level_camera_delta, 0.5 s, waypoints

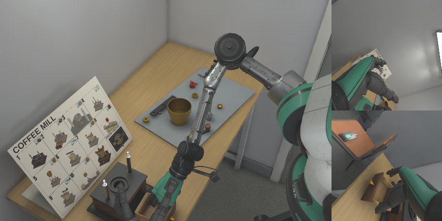R -7 1030 637, -27 95 13, -43 0 -90, 96, tips 15 -12 123, 24 106 124, 6 106 125, -10 41 66, -22 39 59. L -44 700 479, 6 -17 98, 99 -12 -8, 96, tips 15 12 123, 21 -106 124, 4 -106 125, -13 -107 122, -28 -104 102. Base. Camera 1096, 0 69 73, 100 0 0

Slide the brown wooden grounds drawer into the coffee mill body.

R492530504500500500500t500500501i500499500m500500500r500500500l500500499 L500500500 B500500500
